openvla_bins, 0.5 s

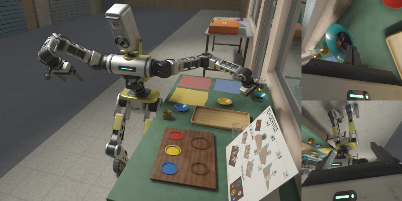R -433 -119 1311, 34 50 80, -91 -5 41, 110. L 644 -18 1495, 47 64 61, -76 64 -8, 3. Base. Camera 755, 0 -89 -45

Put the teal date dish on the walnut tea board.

128 128 128 128 128 128 255 85 114 96 127 152 144 8 128 128 128
